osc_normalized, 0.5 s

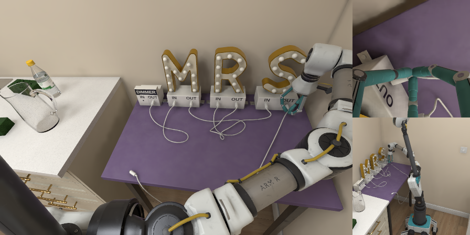R 616 -697 43, 14 0 -99, -46 89 -7, 1, tips 0 -4 197, 5 4 198, -7 7 199. Base. Camera 7 -276 696, 68 11 -72, 2 -99 -13

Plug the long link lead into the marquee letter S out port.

[0.028, 0.006, 0.009, 0.006, 0.092, -0.006, 0.36, 0.000, 0.089, -0.057, -0.101, -0.063, -0.088, 0.107, -0.061, -0.094, 0.000, 0.000, 0.000]
